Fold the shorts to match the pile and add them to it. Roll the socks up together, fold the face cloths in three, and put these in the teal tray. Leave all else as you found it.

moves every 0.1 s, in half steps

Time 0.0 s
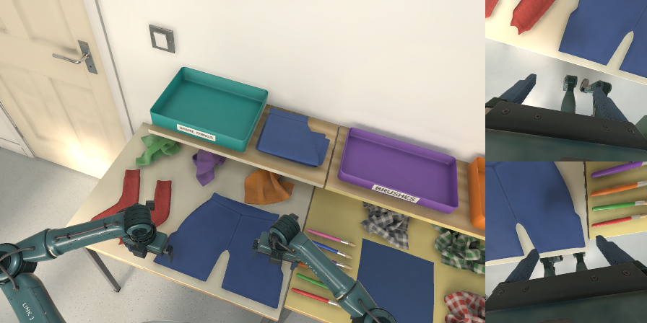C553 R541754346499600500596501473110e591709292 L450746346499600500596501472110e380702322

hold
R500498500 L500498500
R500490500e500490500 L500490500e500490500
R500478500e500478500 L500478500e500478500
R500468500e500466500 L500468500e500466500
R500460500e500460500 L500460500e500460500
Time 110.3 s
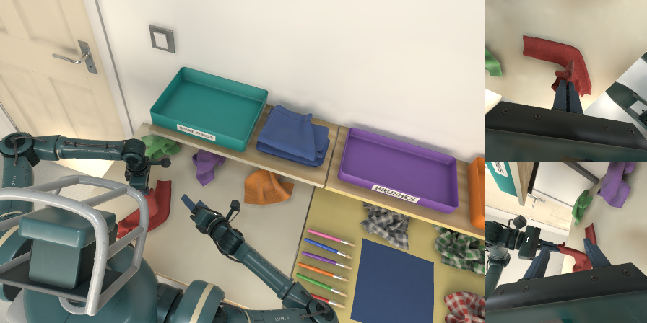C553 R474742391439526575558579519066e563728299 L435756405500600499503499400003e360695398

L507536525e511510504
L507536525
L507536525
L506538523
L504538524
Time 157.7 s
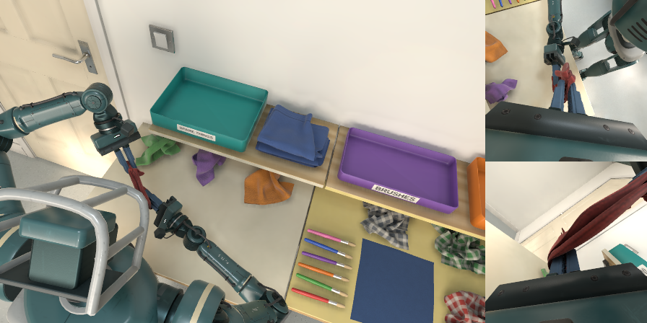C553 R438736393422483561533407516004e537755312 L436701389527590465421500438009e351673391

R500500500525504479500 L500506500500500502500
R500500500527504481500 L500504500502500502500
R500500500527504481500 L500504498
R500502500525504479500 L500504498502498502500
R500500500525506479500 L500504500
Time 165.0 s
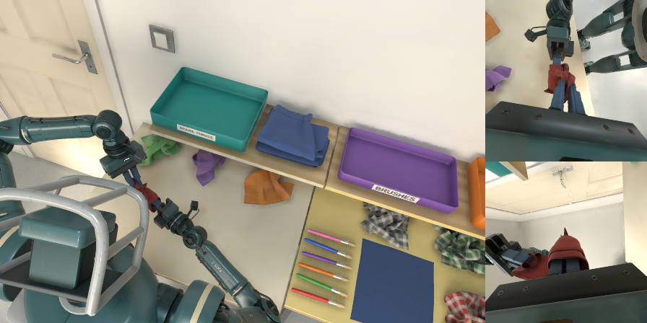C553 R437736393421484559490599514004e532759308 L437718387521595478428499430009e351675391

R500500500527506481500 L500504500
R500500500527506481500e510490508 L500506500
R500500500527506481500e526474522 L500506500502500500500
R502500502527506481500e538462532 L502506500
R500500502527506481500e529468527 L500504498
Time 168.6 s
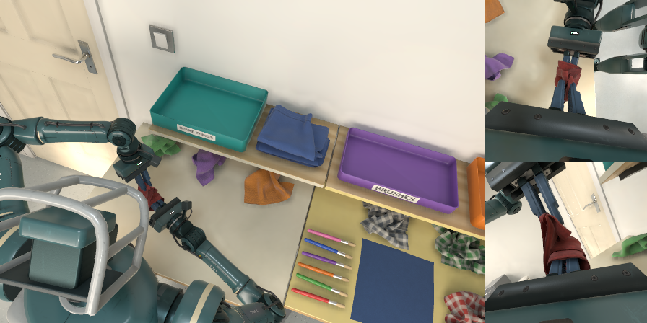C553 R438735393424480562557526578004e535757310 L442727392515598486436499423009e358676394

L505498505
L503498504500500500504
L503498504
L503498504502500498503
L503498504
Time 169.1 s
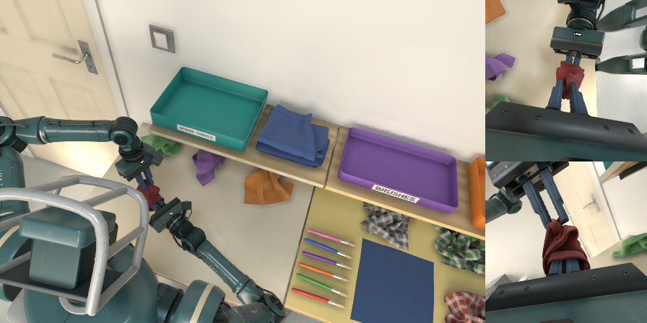C553 R438736393424481562557526578004e535757310 L443727393516598486436500423015e359676395

L502500502500500500500
L503502504
L503502506
L505502507
L508502509
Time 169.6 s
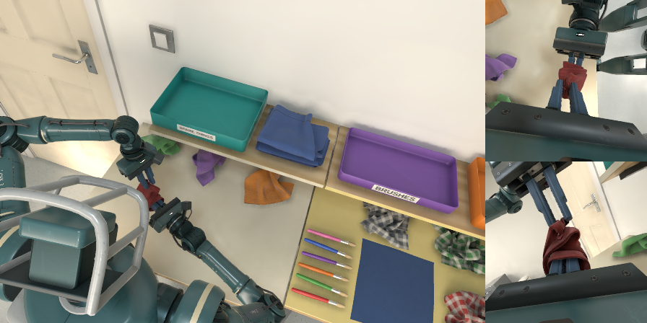C553 R438736393424481562557525578004e535757310 L443727394516598486436500423015e360676395

L508502511
L508502511
L508504511
L508506511
L508508513
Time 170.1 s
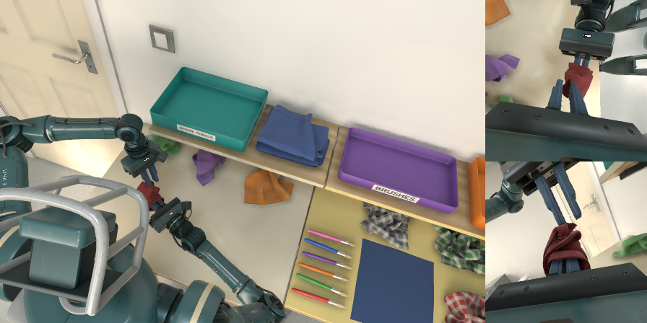C553 R438736393424481562557525578004e535757310 L446728397516598486436499423015e362677396

L506508511
L506510509
L506512509
L504514509e504498501
L501514508
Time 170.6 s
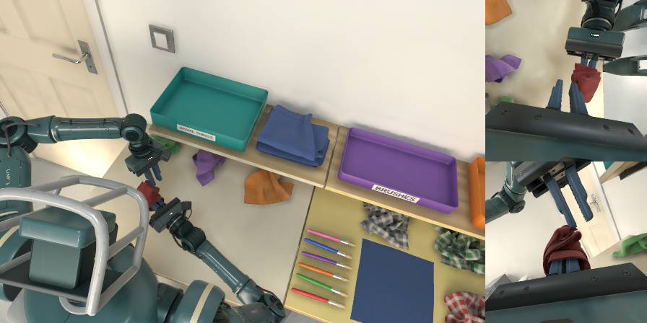C553 R438736393424481562557526578004e535756310 L447731400516598486436499423015e364678397

L501512506
L501514506
L501514504
L498516502
L498516502
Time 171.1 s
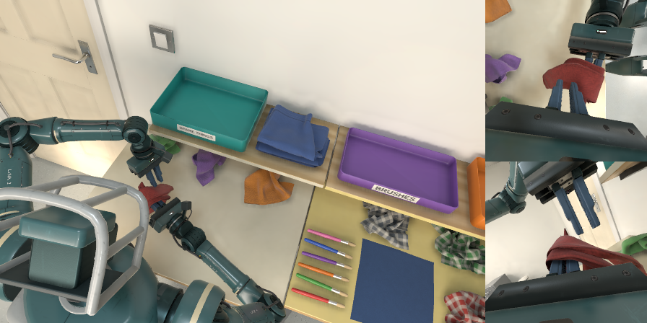C553 R438736393424481562557525578004e535756310 L447735401516598486436500423015e364679397

L499514504
L499514504
L498512502
L498510502
L500506502
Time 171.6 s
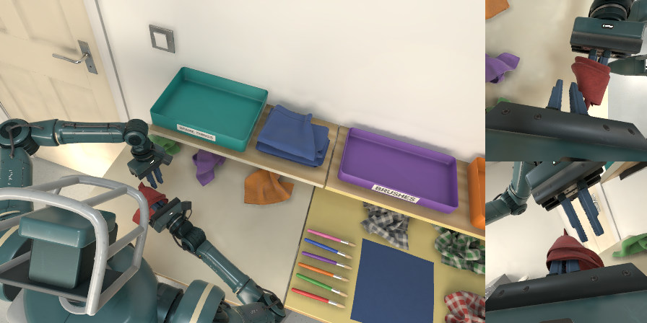C553 R438736393424481562557525578004e535756310 L447738402516598486436500423015e364681397

L500504502
hold
hold
hold
hold
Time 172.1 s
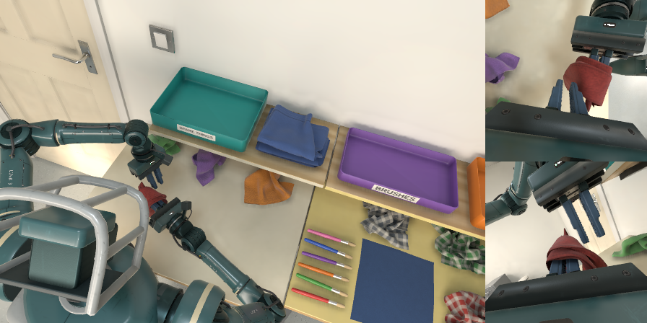C553 R438736393424481562557525578004e535756310 L447739402516598486436500423015e364681398

hold
hold
hold
hold
hold
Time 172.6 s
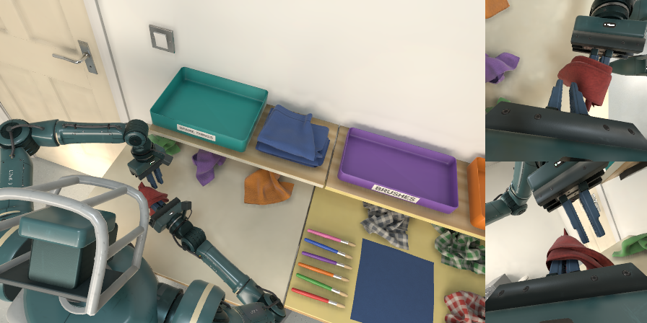C553 R438736393424481562557525578004e535756310 L447739402516598486436500423015e364681398

hold
hold
hold
hold
hold
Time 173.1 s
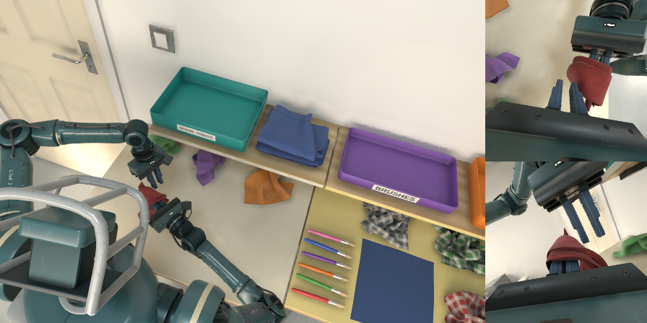C553 R438736393424481562557525578004e535756310 L447739402516598486436500423015e364681398

hold
hold
hold
hold
hold
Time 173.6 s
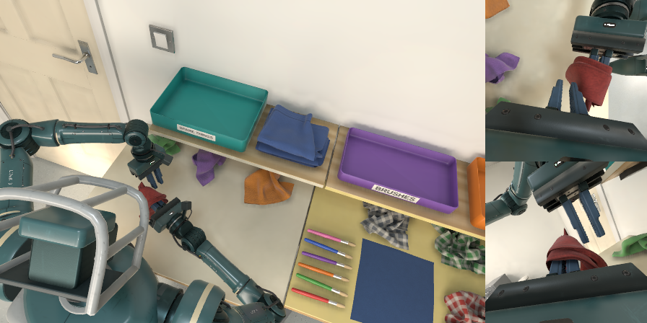C553 R438736393424481562557525578004e535756310 L447739402516598486436500423015e364681398

hold
hold
hold
hold
hold
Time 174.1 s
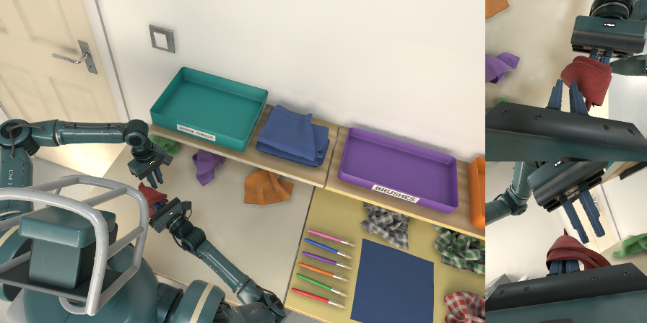C553 R438736393424481562557525578004e535756310 L447739402516598486436500423015e364681398

hold
hold
hold
hold
hold
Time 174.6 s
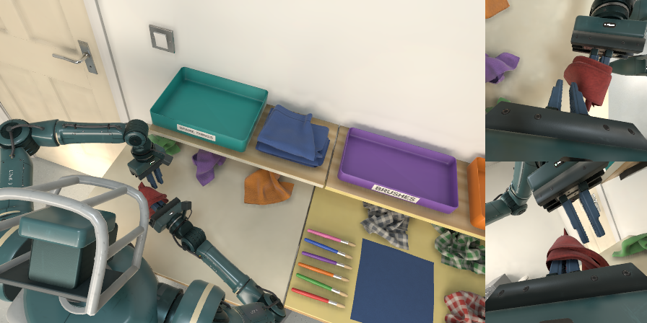C553 R438736393424481562557525578004e535756310 L447739402516598486436500423015e364681398

hold
hold
hold
hold
hold
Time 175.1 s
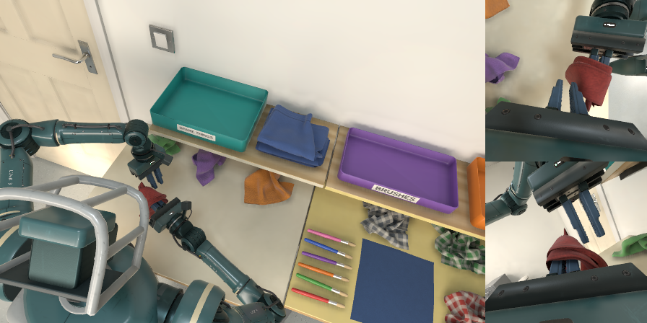C553 R438736393424481562557525578004e535756310 L447739402516598486436500423015e364681398

hold
hold
hold
hold
hold
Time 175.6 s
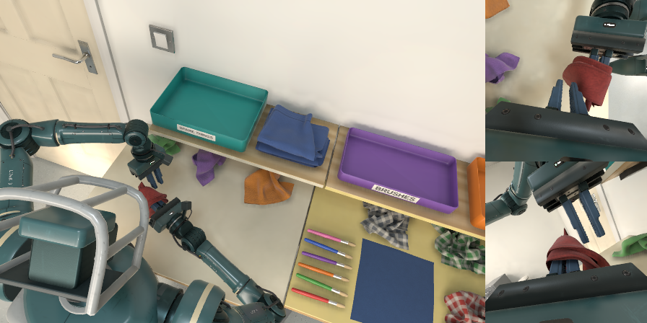C553 R438736393424481562557525578004e535756310 L447739402516598486436500423015e364681398

hold
hold
hold
L491500506497498494506
L480498512492494489517
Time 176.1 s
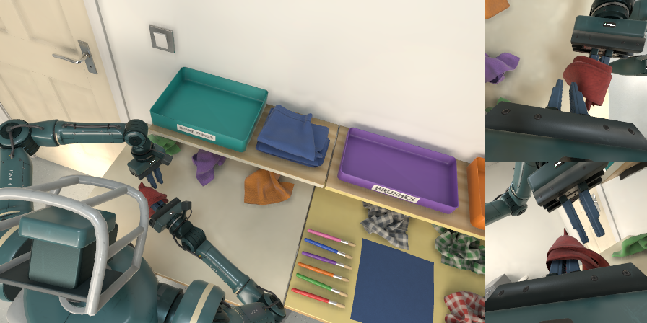C553 R438736393424481562557525578004e535756310 L446739403517598486437500423017e363682397

L467498518489492484500
L459498523486492478518
L456502526481492475500
L456510524481490473508
L464530513481490473500e442538470
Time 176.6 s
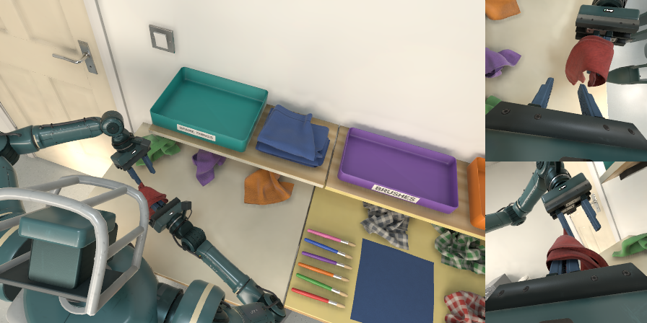C553 R438736393424481562557525578004e535756310 L436739408537589474443500418048e347690392

Re500502500 L473548499483492475504e452536472
L480560491485494474500
L484562489486494476504
L484560489486492476500
L484560489488492476503
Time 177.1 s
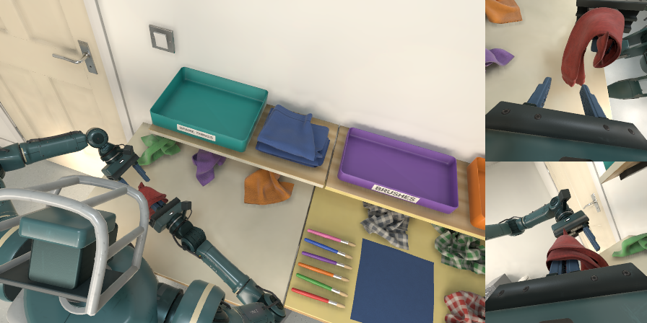C553 R438736393424481562557525578004e535757310 L430754406558574465449500414056e337701385

L486556490488494478500
L488550492488496480500
L491538494491496485500
L491530494494496489500
L495516497
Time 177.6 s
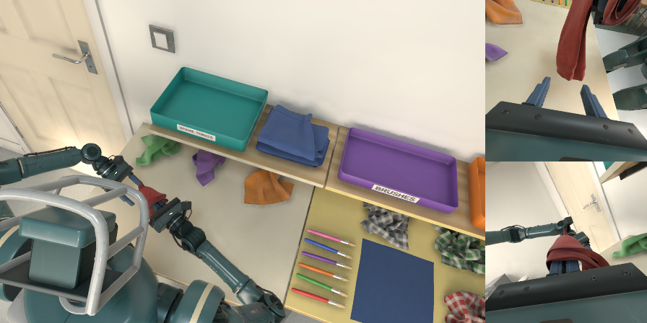C553 R438736393424481562557525578004e535757310 L427766404570560462453500412059e333709380

hold
L500500500500500500500
L500500500
hold
hold
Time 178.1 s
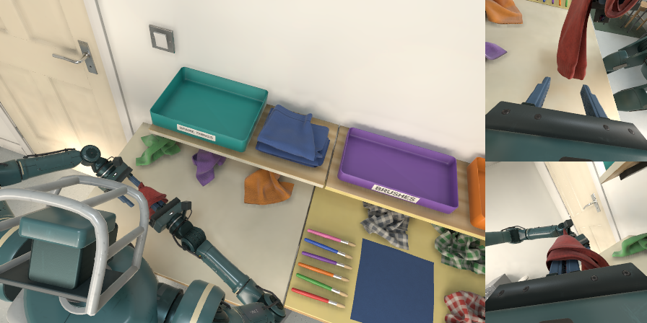C553 R438736393424481562557525578004e535757310 L427767404571559462453500412059e333709380

hold
L499498496499494496506
L501498492497488492516e483494485
L500498486496480489500
L501498482494474487510
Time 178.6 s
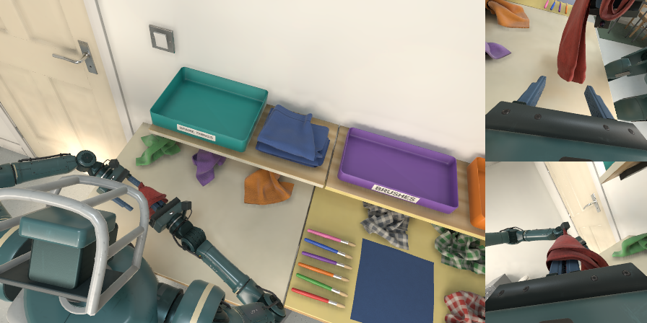C553 R438736393424481562557525578004e535756310 L427766402578554469463500407079e330708377

L504498479493472485500
L513500481495476485500
L526506485496486489500
L536508487499494492500
L541510489499496494500
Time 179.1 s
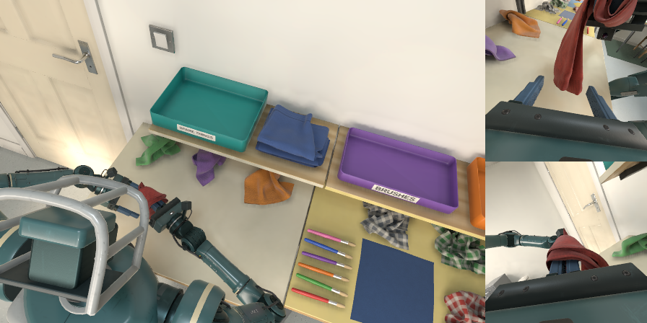C553 R438736393424481562557525578004e535756310 L433767397587544479477500403082e326711373

L539510489499496494500
L531508490499498494500
L523504494499498496500
L512502498
hold
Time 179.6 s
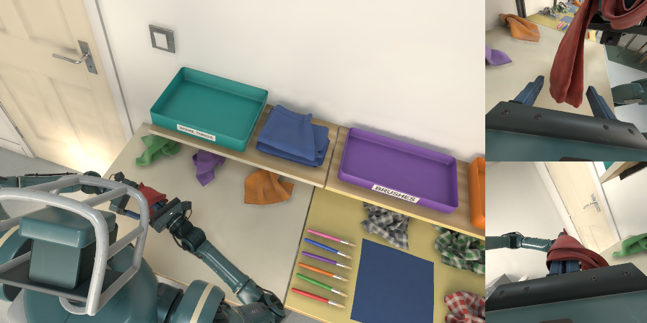C553 R438736393424481562557525578004e535756310 L439769395589541481479500402082e329715375

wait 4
L498500502
hold
hold
hold
L500500500500500500488
hold
hold
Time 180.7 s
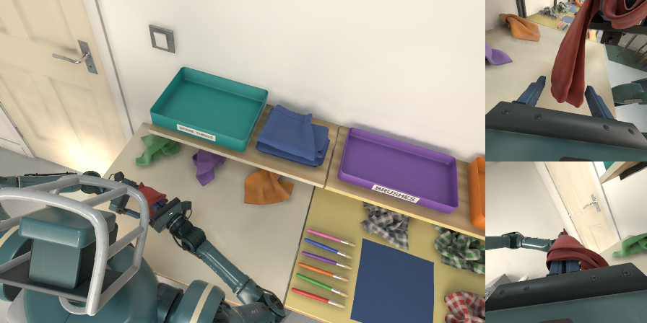C553 R438736393424481562557525578004e535756310 L439769396589541481479500402072e329715375

hold
L498500500500500500489
hold
hold
hold
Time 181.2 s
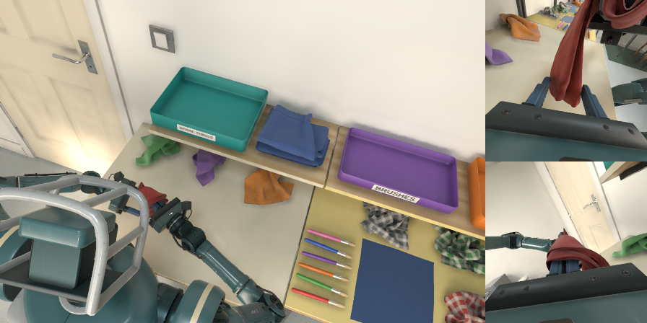C553 R438736393424481562557525578004e535756310 L439769396589541481479500402059e329715375

L500500500500500500488
hold
hold
hold
L498500500500500500488
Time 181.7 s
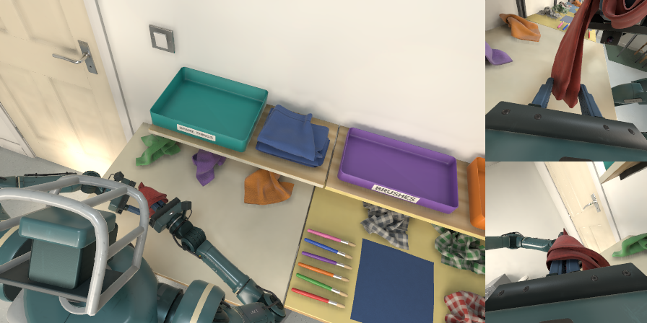C553 R438736393424481562557525578004e535756310 L439769396589541481479500402047e329715375

hold
hold
hold
L500500500500500500488
hold
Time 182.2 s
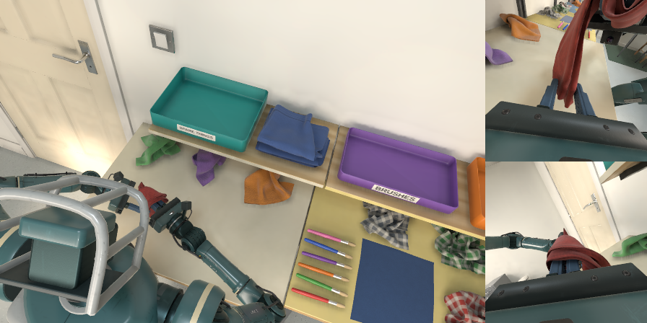C553 R438736393424481562557525578004e535756310 L439769396589541481479500402027e329715375

hold
hold
L498500500500500500488
hold
hold
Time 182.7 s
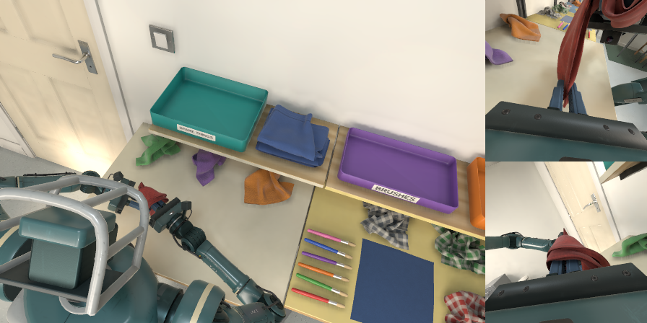C553 R438736393424481562557525578004e535756310 L438769396589541481479500402011e329714375

hold
L500500500500500500489
hold
hold
hold
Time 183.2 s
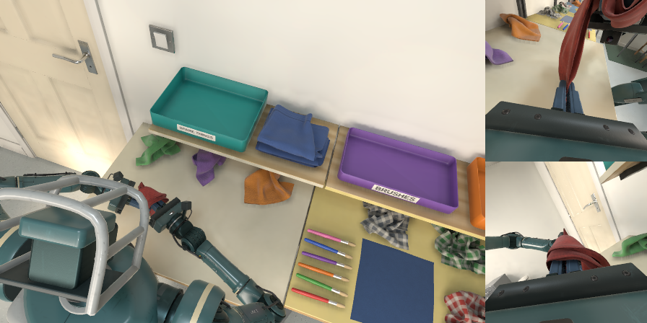C553 R438736393424481562557525578004e535756310 L438769396589541481479500402004e329714375

hold
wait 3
R500500500496500503500 L495500497494500501500
R500500500493498505500 L493498493486498502500e494506491
R500500500489498508500 L490496490480496502500e492508487
R500500500486496511500 L489494486476494502500
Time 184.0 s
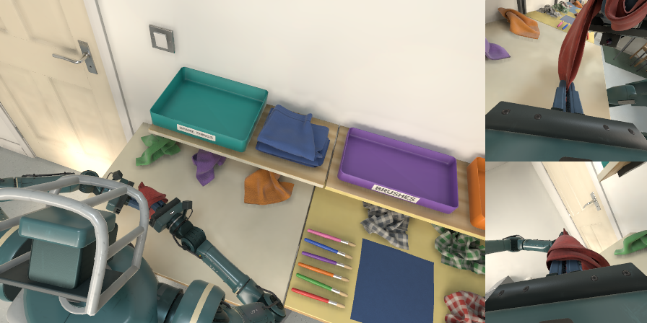C553 R438736393424481562555531577004e535757310 L437768395589540479481491402004e328715373

R500500500482496513500 L487492484470492505500
R502498500482496515500 L487492482468492506500
R500500500482496515500 L487492482466492504500
R500500500480496516500 L486494480466492504500
R500500500480494516500 L485494482466492504500
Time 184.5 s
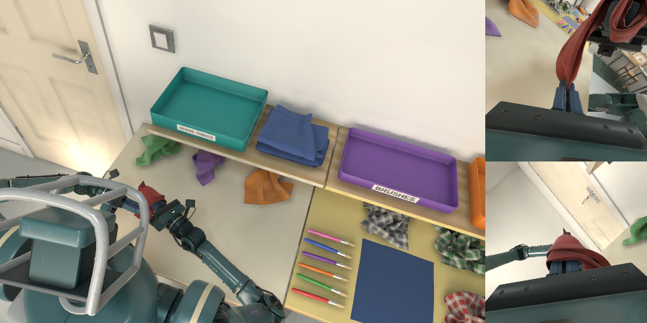C553 R438736393424481562547551573004e535757310 L433766390589538474489463408004e325713371

R500500500480494516500 L485492482466492504500
R500500502480496516500 L487490482467492506500
R498500500480496516500 L489490484467492506500
R500500498480496516500 L491486485468492506500
R500500500480496514500 L494484489469492508500
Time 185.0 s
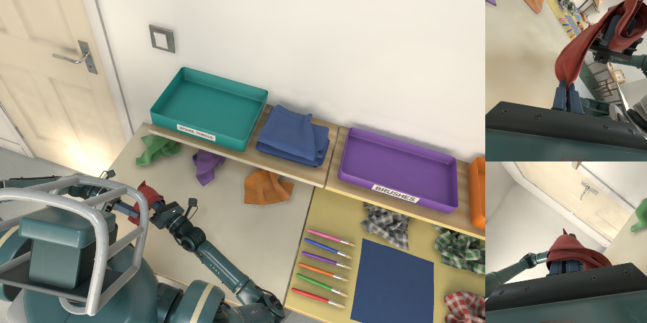C553 R438736393424481562535569564004e535757310 L430764386589534471499437423004e323711368

R500500500482494515500 L496480491467492510500
R500500500482494515500 L496478491467492510500
R502500500480496516500 L496478491469492508500
R500500498480496516500 L496480489469492508500
R498500500480496516500 L496478491467492510500
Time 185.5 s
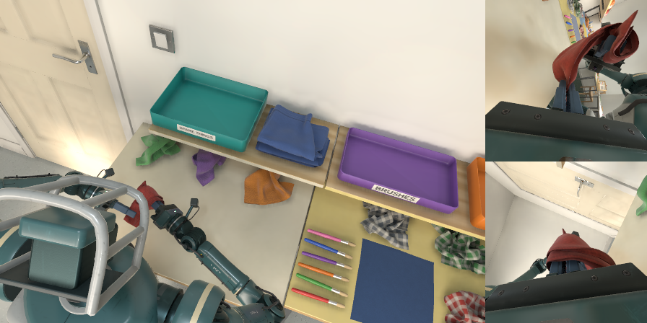C553 R438736393424481562521583552004e535757310 L429758383589533468511418444004e321708367

R500500502480494514500 L497478492467492510500
R500500500480494516500 L496480491469492510500
R500500500480496516500 L498478488469490508500
R500500500480496516500 L498478490467490508500
R500500498482496515500 L496478491467492510500
